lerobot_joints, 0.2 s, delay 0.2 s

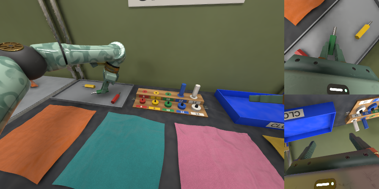R joints 137 73 -96 119 -116 59 -161, 645 -274 130, 74 34 -58, -37 93 8, 110. L joints 137 38 -117 74 152 -141 36, 623 377 36, -26 40 -88, 75 65 8, 20. Torso joints 77. Base. Head 20 36. Camera 286 30 317, 76 28 -58, 34 -94 0
{"right_j1.pos": 137.0, "right_j2.pos": 73.4, "right_j3.pos": -95.6, "right_j4.pos": 119.5, "right_j5.pos": -115.8, "right_j6.pos": 58.8, "right_j7.pos": -161.4, "right_grip.pos": 100, "left_j1.pos": 137.5, "left_j2.pos": 38.2, "left_j3.pos": -116.5, "left_j4.pos": 73.7, "left_j5.pos": 152.1, "left_j6.pos": -141.4, "left_j7.pos": 35.7, "left_grip.pos": 18, "t1.pos": 76.7, "forward.pos": 0.0, "left.pos": 0.0, "turn_left.pos": 0.0, "pan.pos": 20.1, "tilt.pos": 35.6}

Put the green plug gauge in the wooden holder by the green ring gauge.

{"right_j1.pos": 136.9, "right_j2.pos": 73.4, "right_j3.pos": -95.7, "right_j4.pos": 119.4, "right_j5.pos": -115.8, "right_j6.pos": 58.8, "right_j7.pos": -161.5, "right_grip.pos": 100, "left_j1.pos": 142.1, "left_j2.pos": 43.7, "left_j3.pos": -111.3, "left_j4.pos": 79.2, "left_j5.pos": 148.0, "left_j6.pos": -134.2, "left_j7.pos": 39.4, "left_grip.pos": 0, "t1.pos": 76.8, "forward.pos": 0.1, "left.pos": -0.1, "turn_left.pos": 0.0, "pan.pos": 20.1, "tilt.pos": 35.7}
